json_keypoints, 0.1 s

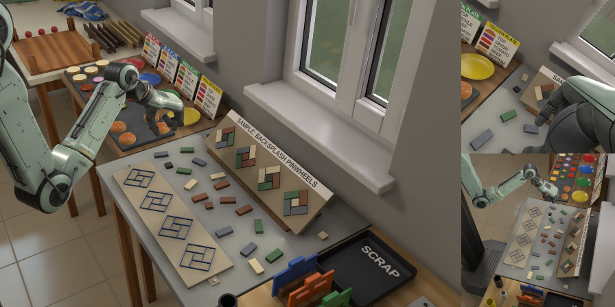R 518 208 153, 1 7 -100, 100 0 1, 22, tips 20 28 149, 20 85 151, 8 52 89, -13 48 80. Base. Camera 51 -879 930, 44 67 -60, 84 -53 1
{"arm": {"points": [517.0, 200.1, 272.2, 497.3, 208.4, 152.3, 539.2, 208.3, 152.7], "thumb": [19.8, 27.7, 148.8], "index": [20.3, 85.0, 150.5], "middle": [7.9, 52.3, 89.4], "ring": [-13.2, 48.1, 79.8]}, "base": [0.0, 0.0, 0.000]}

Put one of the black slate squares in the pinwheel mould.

{"arm": {"points": [517.1, 200.2, 250.1, 497.4, 208.4, 130.2, 539.2, 208.4, 130.6], "thumb": [19.6, 27.5, 148.4], "index": [20.1, 85.0, 150.5], "middle": [7.7, 52.3, 90.3], "ring": [-13.1, 48.0, 80.5]}}
